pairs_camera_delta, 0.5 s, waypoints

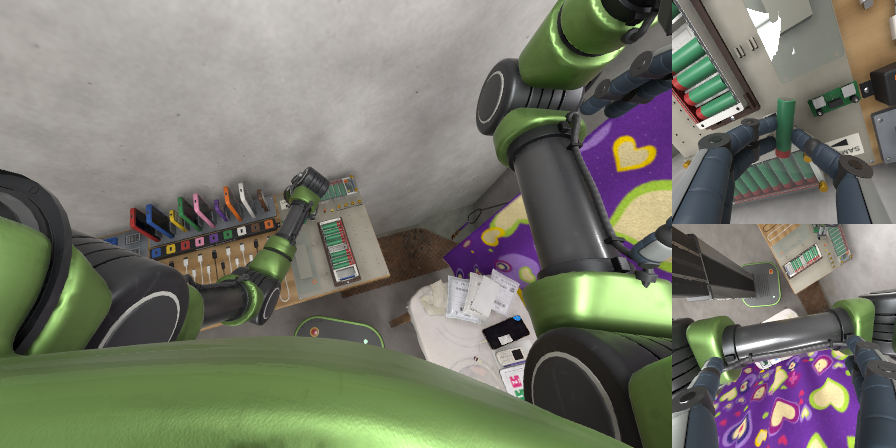R 243 -48 231, 0 41 91, 17 -90 40, 126, tips 0 -75 146, 12 74 147, -12 74 147. L -110 -42 1004, 11 38 92, -96 -20 19, 13, tips 0 16 145, 12 -15 146, -12 -14 146. Base. Head 10 66. Camera 1814, 0 -41 -91

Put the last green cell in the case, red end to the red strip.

R: position x=+0 y=+0 z=+0 | L: position x=+106 y=+96 z=-39 rotation rx=+1.6 ry=+15.8 rz=+49.8 grip=-13 thumb thumb_x=+0 thumb_y=-7 thumb_z=-2 index index_x=+0 index_y=+5 index_z=-2 middle middle_x=+0 middle_y=+5 middle_z=-2 | base forward=+0 left=+0 turn_left=+0.0 | head pan=-0.1 tilt=-0.1
